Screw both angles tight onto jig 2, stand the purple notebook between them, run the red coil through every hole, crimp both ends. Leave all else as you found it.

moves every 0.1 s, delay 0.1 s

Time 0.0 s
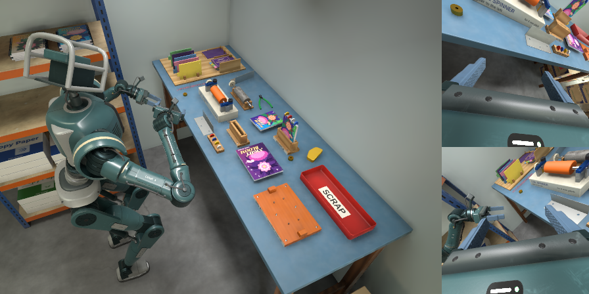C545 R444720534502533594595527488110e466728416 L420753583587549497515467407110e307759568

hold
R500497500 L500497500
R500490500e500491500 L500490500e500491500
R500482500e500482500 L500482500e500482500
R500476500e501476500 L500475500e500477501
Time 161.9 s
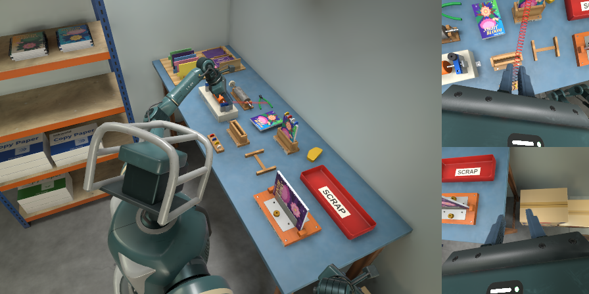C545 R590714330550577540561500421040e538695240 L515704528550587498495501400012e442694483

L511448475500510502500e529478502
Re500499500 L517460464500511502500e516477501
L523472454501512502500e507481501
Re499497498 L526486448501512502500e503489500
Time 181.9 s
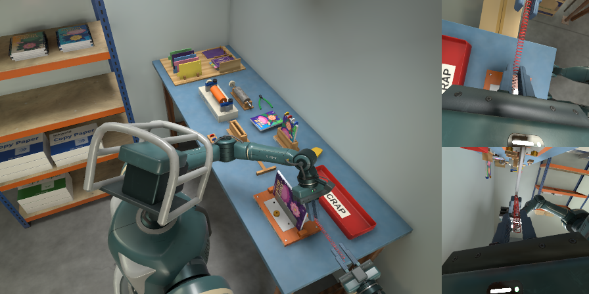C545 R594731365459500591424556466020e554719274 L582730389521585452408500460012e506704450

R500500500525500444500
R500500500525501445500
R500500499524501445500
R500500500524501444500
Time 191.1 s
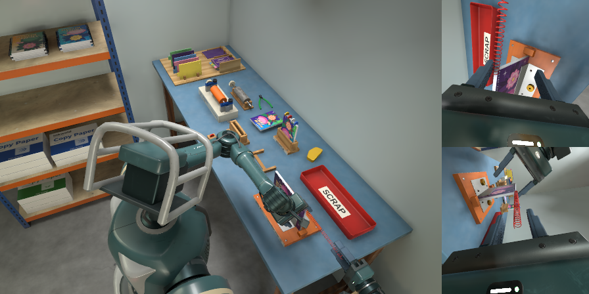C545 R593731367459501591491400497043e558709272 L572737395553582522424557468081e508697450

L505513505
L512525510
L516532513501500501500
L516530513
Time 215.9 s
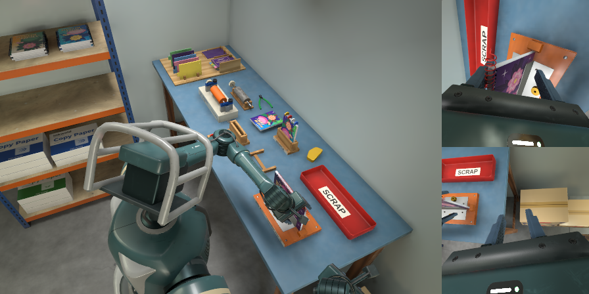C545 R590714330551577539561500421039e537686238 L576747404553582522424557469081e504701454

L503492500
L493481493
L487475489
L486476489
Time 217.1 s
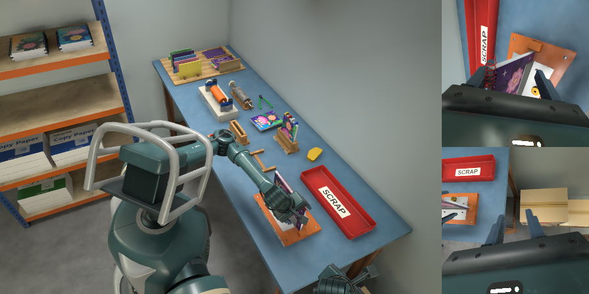C545 R590714330551577539561500421039e537686238 L576748404553582522424557469081e504701454

L503492500
L493481493
L487475489
L486476489
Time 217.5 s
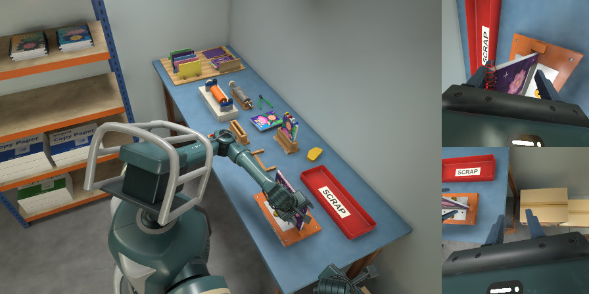C545 R590714330551577539561500421039e537686238 L576743403553582522424558469080e505698454

L486486490
L488497494
L497510501
L507520508
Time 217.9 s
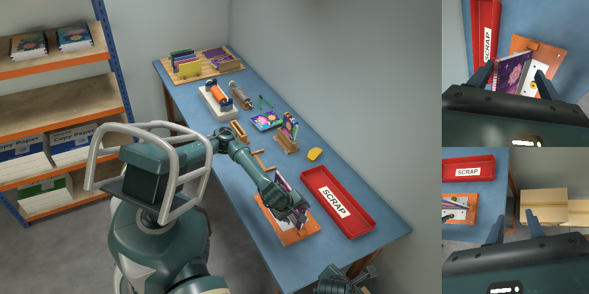C545 R590714330551577539561500421039e537686238 L571738400553582522425558469081e505697454

L512526511
L513526511
L514517510
L512506507
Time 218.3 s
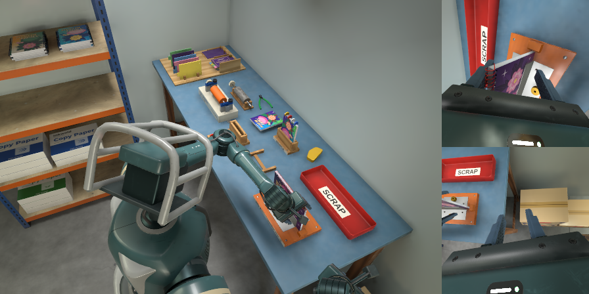C545 R590714330551577539561500421039e537686238 L576748404553582522424557469081e504700454

L503492500
L494483493
L493485493
hold
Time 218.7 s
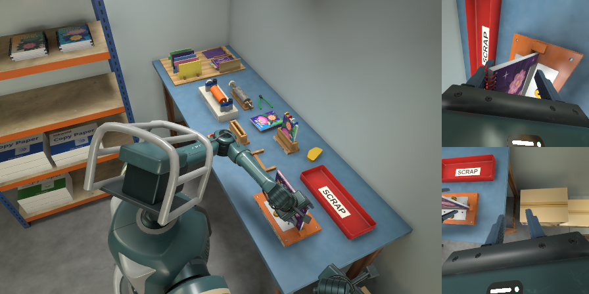C545 R590714330551577539561500421039e537686238 L576744404553582522424558469080e505698454

hold
hold
L495492498
L489483495
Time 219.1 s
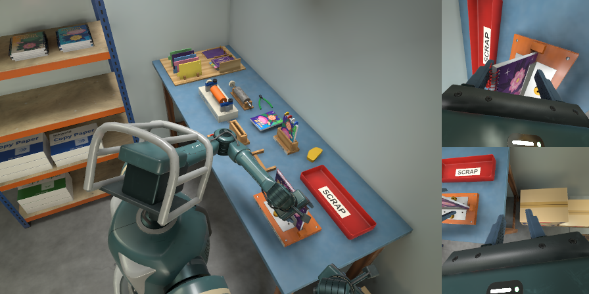C545 R590714330551577539561500421039e537686238 L576743403553582522424557469080e505698454

L483473493
L479467492500500500497
L481462492
L486459494500500500497
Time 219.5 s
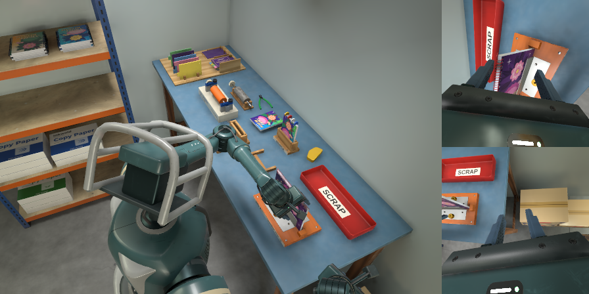C545 R590714330551577539561500421039e537686238 L568731400553582522424558469077e505692455

L492455496
L497453499500500500497
L499461500e501472498
L500473500500500501497e499472499
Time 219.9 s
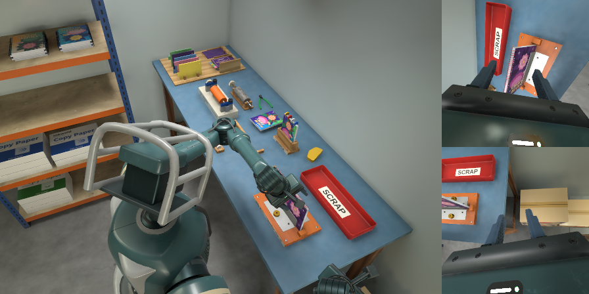C545 R590714330551577539561500421039e537685238 L566712399553582522425558469071e506681454

L500487500e499482499
L500496500500500500497e499494500
hold
L501500500500500500497
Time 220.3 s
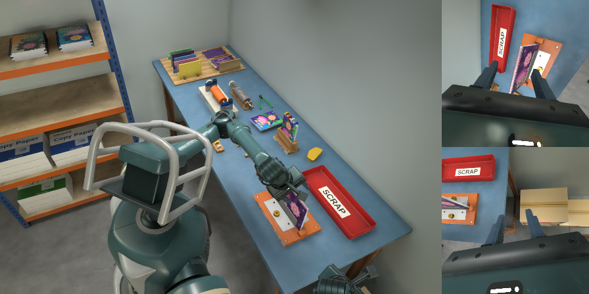C545 R590714330551577539561500421039e537686238 L566707399553582522424557469065e505677454

hold
L500500499500500500497
hold
L500500500500500500497
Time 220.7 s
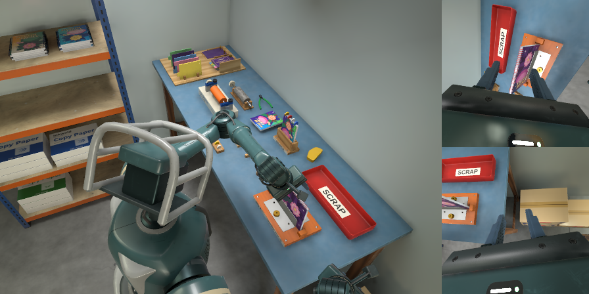C545 R590714330551577539561500421039e537685238 L566707399553582522424557469059e505676454

B500501499
L500501500500500500497 B500503498
B500506496
L500500501500500500497 B501510494
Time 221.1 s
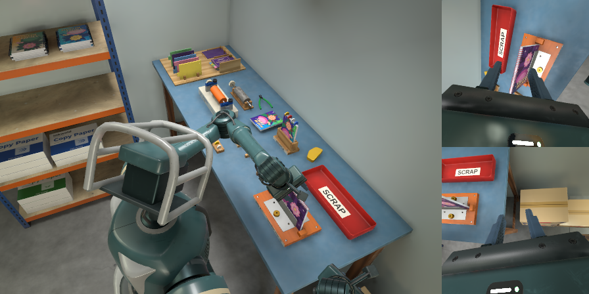C545 R590714330551577539561500421039e536685239 L566707399553582522424557469053e506677455

B501513492
L500500501500500500497 B501515490
B501518489
L500500499500500500497 B501521487
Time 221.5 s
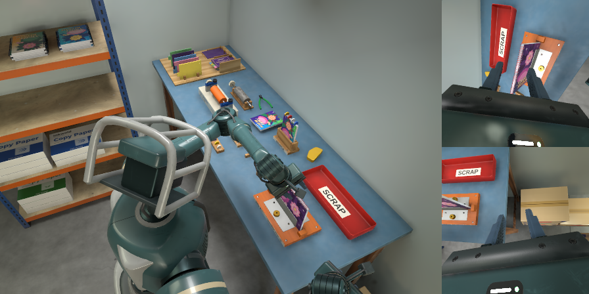C545 R588714332552577538559500419039e531685243 L565707402553582521423557471047e506677459

B502523485
L500500501500500500497 B502525484
B502528482
B502530481
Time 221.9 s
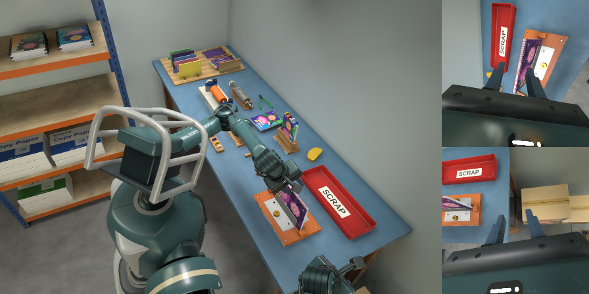C545 R584714336553577536555500417039e523685250 L564707407554582519422557475041e508677467

B502532479
L500500500 B503533479
B503535478
B503537477
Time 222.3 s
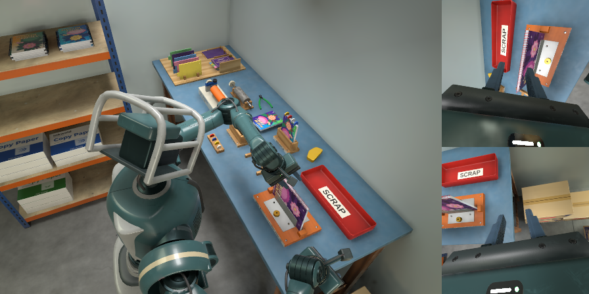C545 R578714341555577532550500414039e512685259 L563707413555582515421557480041e511677477

B503538475
B503539475
B503540474
B503541474
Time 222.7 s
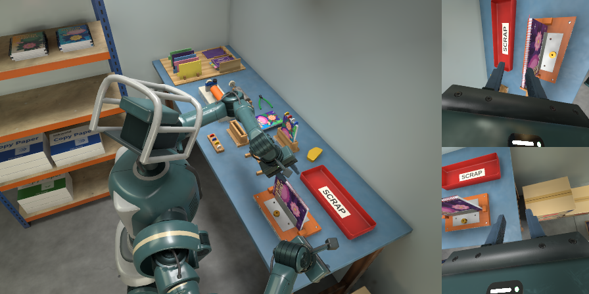C545 R573714348558577528544500410039e500685271 L563707420556582511419557485041e516677488

B503541474
B503541474
B503541474
B503540474
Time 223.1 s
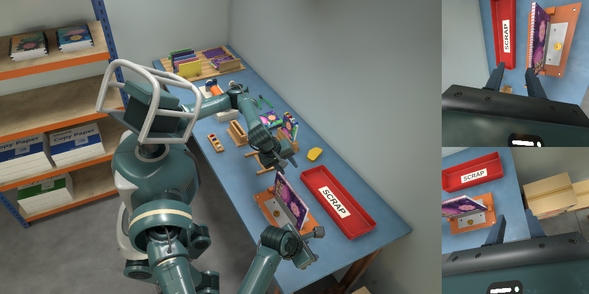C545 R567714355560577524537500407039e489685284 L563707429557582507418557492041e521677500

B504540474
B504540474
B503539475
B502537476
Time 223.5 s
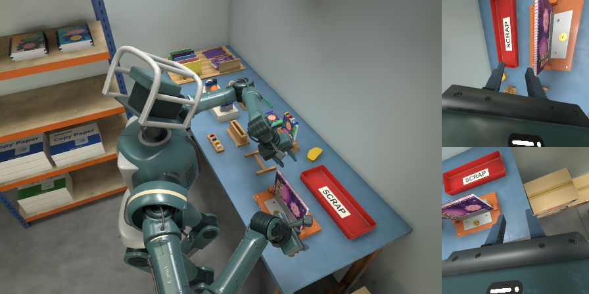C545 R562714363561577519530500404039e479685298 L564707436557582502418557498041e528677510

B503536477
B503535478
B503534479
B502531480
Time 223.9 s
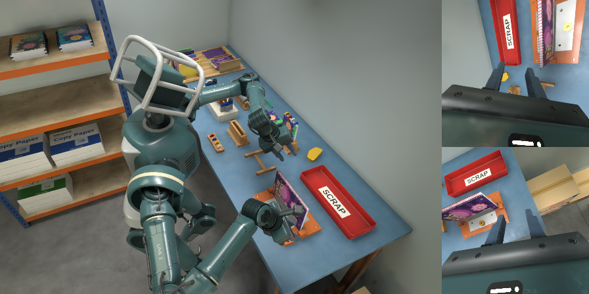C545 R559714370562577515523500403039e471685311 L565707444557582499418557503041e534677520

B502529481
B502527482
B502525484
B501523486
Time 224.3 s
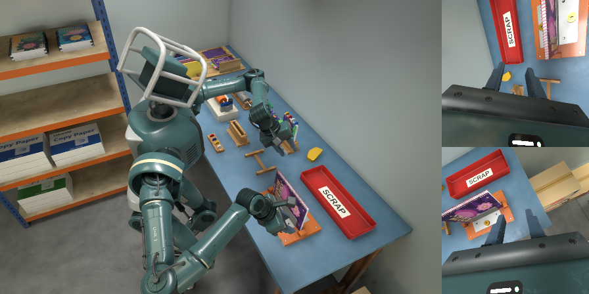C545 R556714376563577511518500402039e466685321 L566707449557582495418557508041e539677526

B501520487
B501517489
B501514491
B501512493
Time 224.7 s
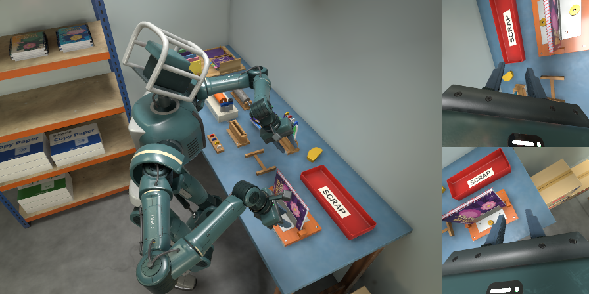C545 R554714380563577509514500401039e462685328 L567707453557582493419557511041e542677531

B501509494
B500506496
hold
hold
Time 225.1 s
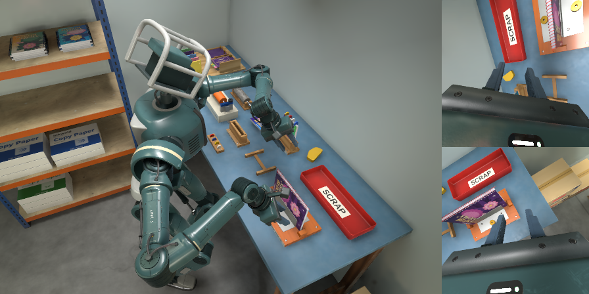C545 R554714382564577508513500401039e461685330 L568707454557582492419557512041e544677532

hold
hold
hold
L501504513497493502497
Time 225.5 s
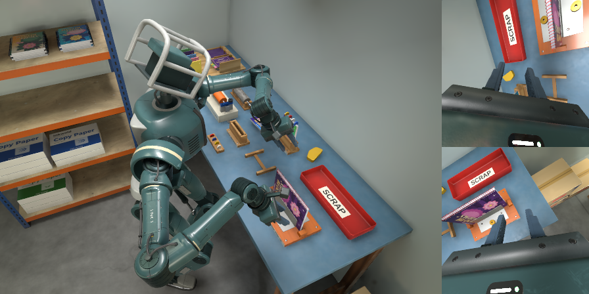C545 R554714382564577508513500401039e461685330 L568707454557582493419557512041e544677532

L502509528493486504500
L503513545490479506497
L504515556489475507497
L504514560489473507497
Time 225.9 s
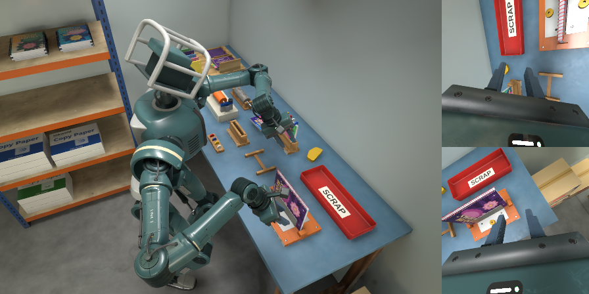C545 R554714382564577508513500401039e461685330 L569711468553585496416552487035e540682546

L504512560489472507497
L504510561488466507497
L504508562487460507497
L504506563488459507497
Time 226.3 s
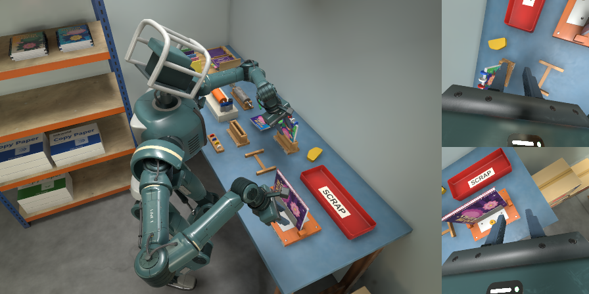C545 R554714382564577508513500401039e461685330 L570716493544590503428537442029e531687565

L504505564490462506497
L504505564492464505496
L504505564493464503500
L504505564494463503500
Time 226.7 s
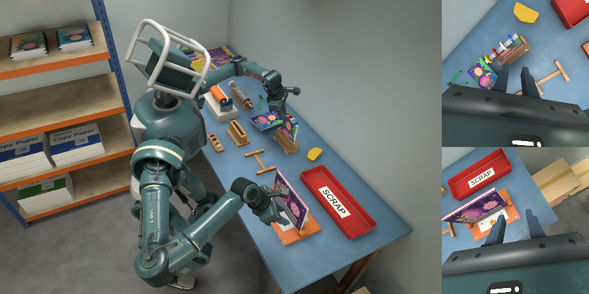C545 R554714382564577508513500401039e461685330 L572718520532594511468522408024e518689579

L504505564495463502500
L504505564496464502500
L504504564497464501500
L504504563498463500500
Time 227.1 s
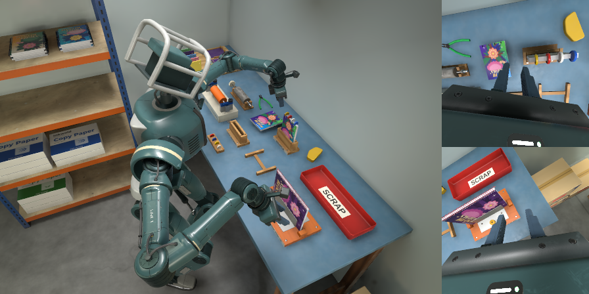C545 R554714382564577508513500401039e461685330 L574720547521596519520514403024e508689587

L503505563499463499500
L503507563500460499500e490497506
L503510563501458498500e493497504
L504517560502459497500
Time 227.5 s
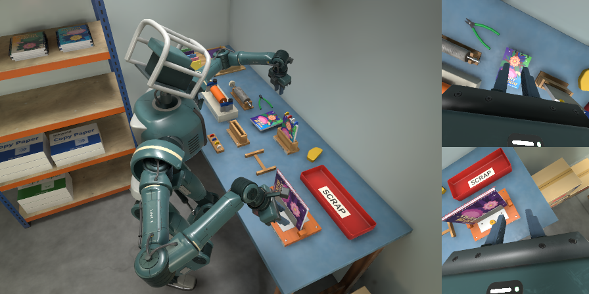C545 R553714382564577508513500401039e461685330 L575723574509596526570512429024e503688590

L504525555503463497500
L503536549505465497500
L503544544506465496500
L503548540507465495500
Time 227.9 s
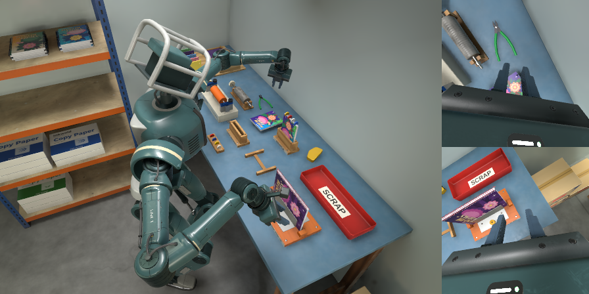C545 R554714382564577508513500401039e461686330 L577735597497594533597511477024e504691589

L503549536507466494500
L502546527507471495500
L502541518506477496500
L502535509504485497500
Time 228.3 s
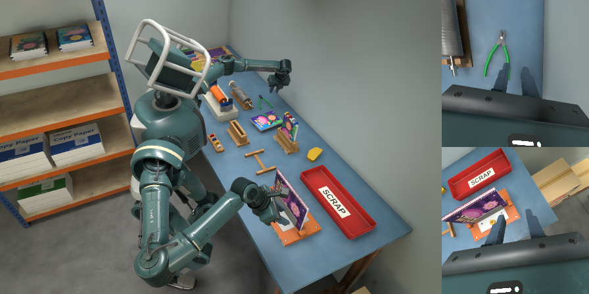C545 R554714382564577508513500401039e461686330 L577754611487592538597504524024e510697584

L501529503503491498500
L500517500
hold
L501500500500500499500
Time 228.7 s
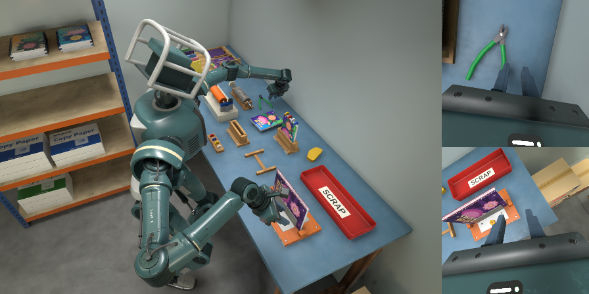C545 R554714382564577508513500401039e461686330 L577764613484591539593501536024e512700582

hold
L500500499500500500500
L499500499
L494499499
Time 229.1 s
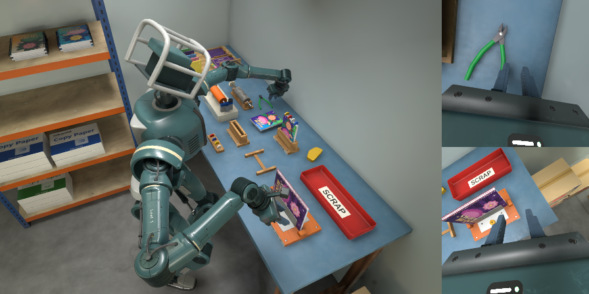C545 R554714382564577508513500401039e461686330 L577764612485591539593500536024e512700582

L488498499500499501500
L485497498
L487497497
L492498499500499500500
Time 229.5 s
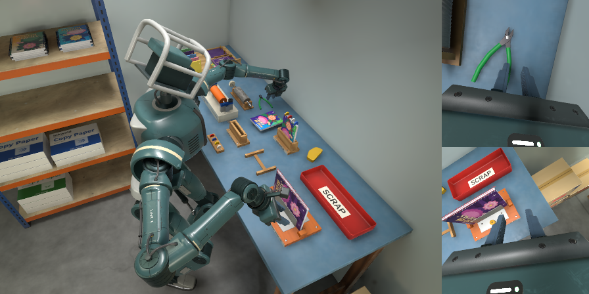C545 R554714382564577508513500401039e461686330 L572763612484590539593501537024e507699586

hold
hold
L500500499
hold
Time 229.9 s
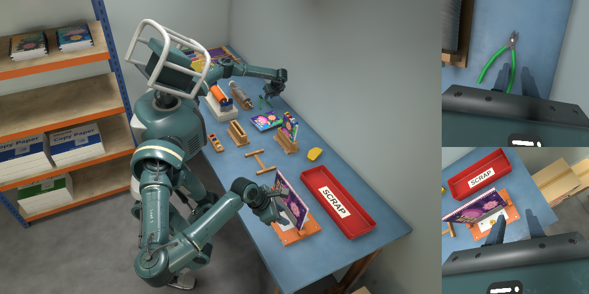C545 R554714382564577508513500401039e461686330 L571763612484591539593501537024e506699587

L500501500
L500504501
L500506500
L500506500
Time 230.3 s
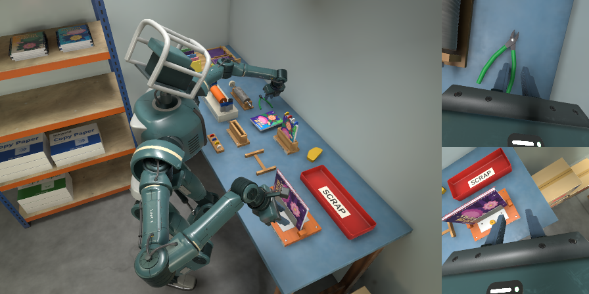C545 R554714382564577508513500401039e461686330 L571764612484591539593501537024e506699586

L500506500
L500506500
L500506500
L500506500
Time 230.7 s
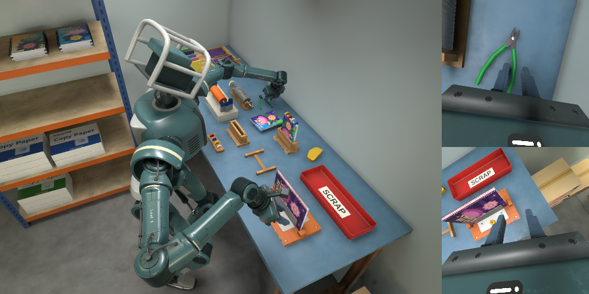C545 R554714382564577508513500401039e461686330 L571767612484591539593501537024e507700586

L500506500
L500506500
L500505500
L500506500
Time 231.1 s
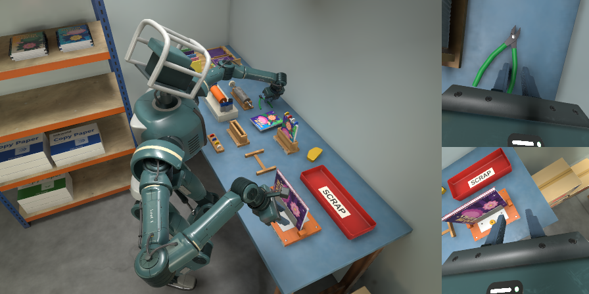C545 R554714382564577508513500401039e461686330 L571769612483591539593501537024e507701585

L500506500
L500506500
L500500500
hold
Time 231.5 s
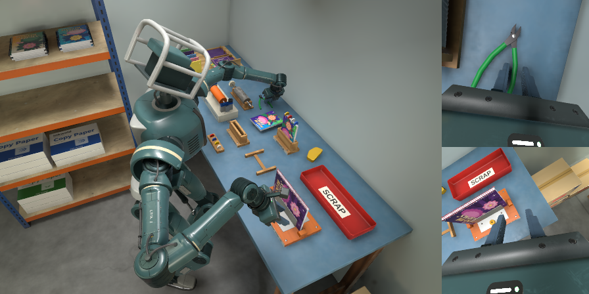C545 R553714382564577508513500401039e461685330 L571770612483590539593501537024e507701585

hold
hold
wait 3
L500500500500500500476
hold
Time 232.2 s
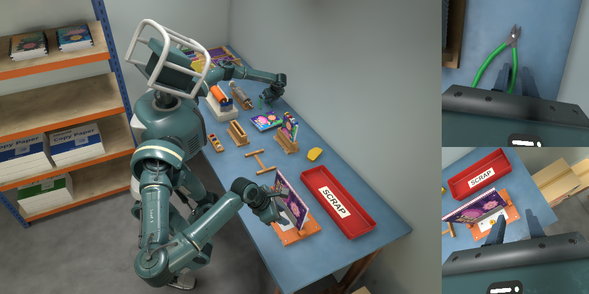C545 R554714382564577508513500401039e461686330 L571770612484591539593501537024e507701585

hold
hold
hold
hold
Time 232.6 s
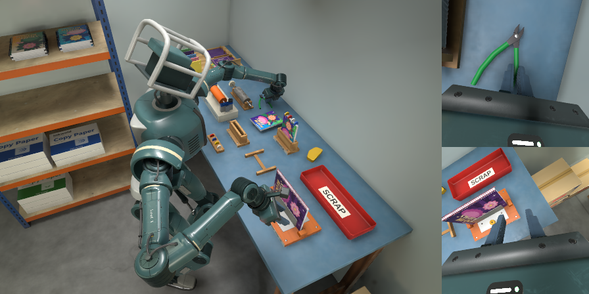C545 R554714382564577508513500401039e461686330 L571770612484591539593501537008e507701585

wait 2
L500488500
L502475500
L510464504
L518459507
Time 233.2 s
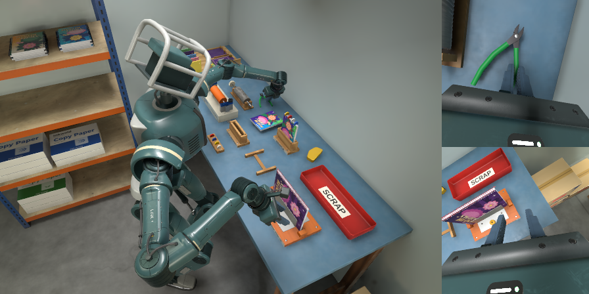C545 R554714382564577508513500401039e461686330 L572763612484591539593501537008e508699586

L523455509
L521452508
L502451501
L482453493
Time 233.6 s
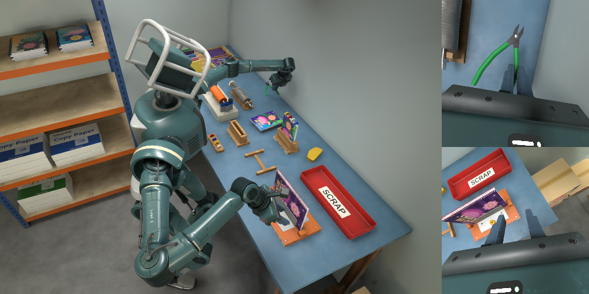C545 R554714382564577508513500401039e461686330 L580744615484591539593501537008e514693582

L474463491
L479476492
L489489495
L496497498
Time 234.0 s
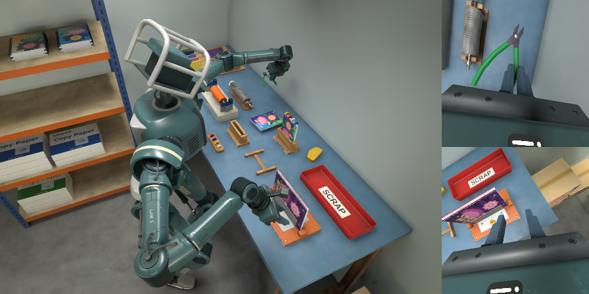C545 R554714382564577508513500401039e461686330 L572730612484590540593500537008e505690588

hold
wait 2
B499500500
B493496500
B482490500
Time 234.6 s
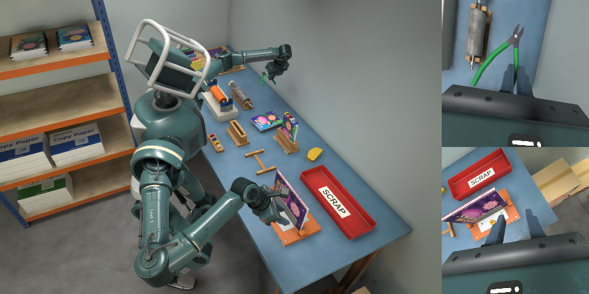C545 R553714382564577508513500401039e460686330 L571730612483590539593501537008e504690588

B469482501
B458477501
B450472502
B447471502
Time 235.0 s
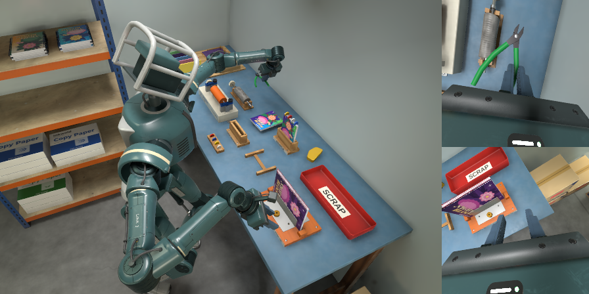C545 R539714376563577508513500401039e444686323 L556730606483590539593501538008e487690581

B448471501
B452473501
B459477501
B470484501
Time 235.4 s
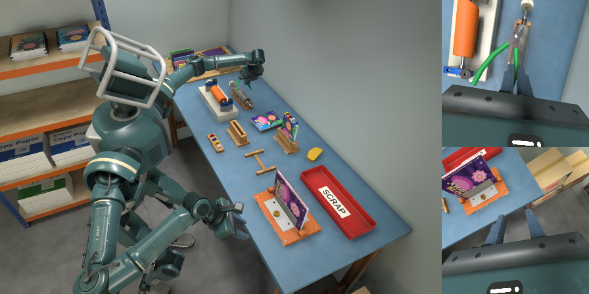C545 R516714368564577509513500401039e422686315 L532730597483590539592500538008e464690573

B483491500
hold
hold
hold
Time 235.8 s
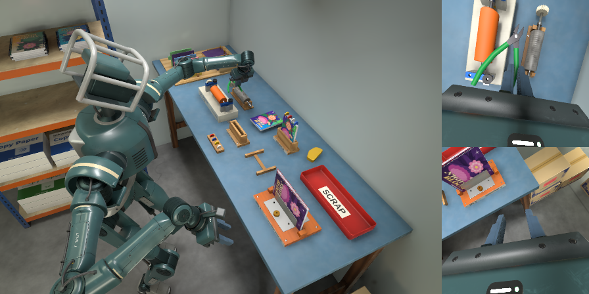C545 R509714365564577509513500401039e418686313 L525730595483590539592500538008e460690571

hold
hold
hold
hold
